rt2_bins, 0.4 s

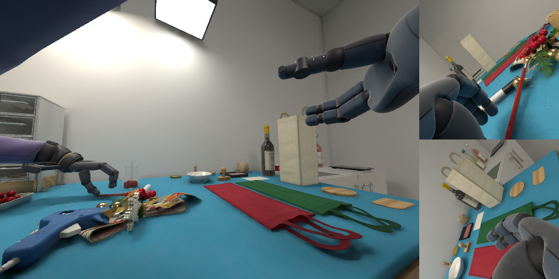R 503 -18 224, 47 88 -7, 79 -45 -40, 83, tips 17 -11 104, 26 92 107, 7 92 107. L 570 522 28, 27 -37 -89, -54 70 -46, 32, tips 17 -17 105, 26 -64 107, 7 -64 107. Camera 270 34 144, 92 37 8, 38 -93 0

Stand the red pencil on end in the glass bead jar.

0 128 128 128 128 128 128 0 128 128 128 128 128 128 128 128 128 129 130 128 128 128 128 156 128 128 128 128 128 128 128 128 128
